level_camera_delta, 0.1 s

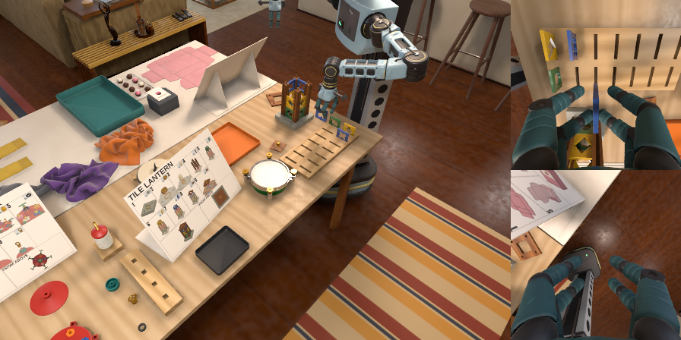R 96 882 1950, -1 100 0, 5 0 100, 36, tips 19 -26 131, 19 26 131, -19 26 131, -19 -25 131. L 302 990 1301, 0 100 0, -70 0 -71, 31, tips 19 24 131, 19 -23 131, -19 -9 127, -19 9 127. Base. Camera 1157, -1 72 69, 100 1 0

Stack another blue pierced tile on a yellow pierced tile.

R499500500500500500501t500500500i500500500m500499500r500500500 L472430526500501499501i500500500m500515492r500485491 B500500500
